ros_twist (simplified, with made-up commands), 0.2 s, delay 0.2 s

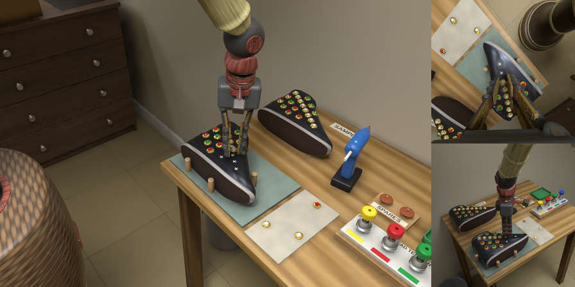R 600 10 128, -4 2 -100, -86 50 4, 19. Camera 226 -577 694, 38 68 -63, 88 -48 0

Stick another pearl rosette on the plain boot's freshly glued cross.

twist: {linear: {x: -0.003, y: 0.004, z: -0.003}, angular: {x: 0.00, y: 0.00, z: 0.00}}
gripper: {position: 0.015}
